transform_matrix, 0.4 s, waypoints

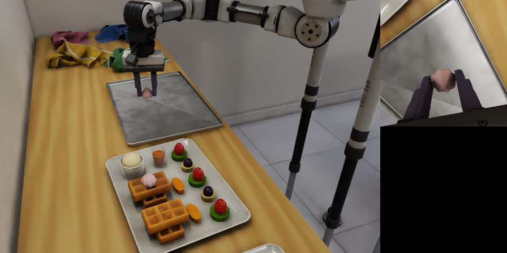R 763 23 121, 0 -1 -100, 98 -18 0, 33. Base. Camera 799 929 583, -15 -82 -55, -98 19 -2
matrix: 0.181 0.984 -0.003 0.763 0.983 -0.181 -0.009 0.023 -0.009 -0.001 -1.000 0.121; gripper: 0.033
base: 0.000 0.000 0.000

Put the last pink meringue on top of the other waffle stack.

matrix: 0.181 0.983 0.005 0.763 0.983 -0.181 -0.005 0.180 -0.004 0.005 -1.000 0.123
